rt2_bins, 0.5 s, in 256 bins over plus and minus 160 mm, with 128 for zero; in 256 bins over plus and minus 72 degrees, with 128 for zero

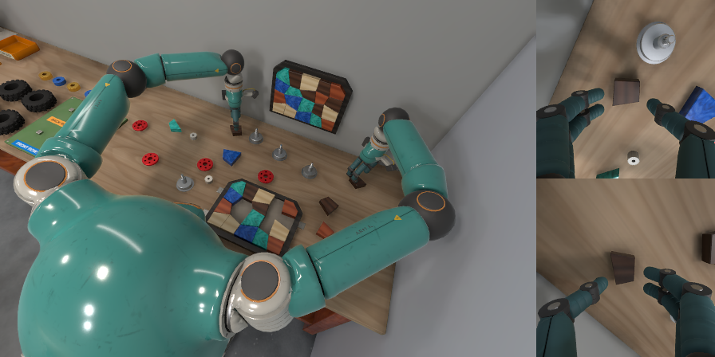R 588 -366 939, 1 1 -100, -82 57 0, 45, tips 0 -31 145, 12 31 147, -12 31 146. L 613 126 940, 1 -1 -100, -86 -51 0, 54, tips 0 36 146, 12 -35 146, -12 -36 147. Base. Camera -32 -247 1610, 55 18 -81, 41 -91 7

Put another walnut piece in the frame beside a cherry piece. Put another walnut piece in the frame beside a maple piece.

0 129 126 109 129 127 128 175 128 130 128 128 126 128 128 126 128 126 131 109 128 128 128 158 128 126 128 128 130 128 128 130 128 128 128 128
